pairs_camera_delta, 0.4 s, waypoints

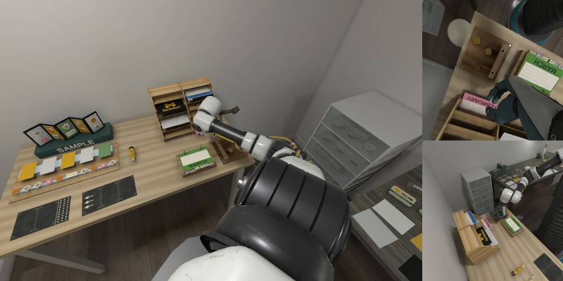R -2 -71 877, -12 -25 96, 9 96 27, 12, tips 15 34 124, 23 61 125, 6 61 125, -10 40 66, -22 40 59. Base. Head -55 48. Camera 710, 0 -67 -74

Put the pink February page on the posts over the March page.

position x=-9 y=+19 z=+75 rotation rx=-0.1 ry=-0.1 rz=-0.2 grip=+1 thumb thumb_x=+0 thumb_y=+0 thumb_z=+0 index index_x=+0 index_y=+0 index_z=+0 middle middle_x=+0 middle_y=+0 middle_z=+0 ring ring_x=+0 ring_y=+0 ring_z=+0 little little_x=+0 little_y=+0 little_z=+0 | base forward=+0 left=+0 turn_left=+0.0
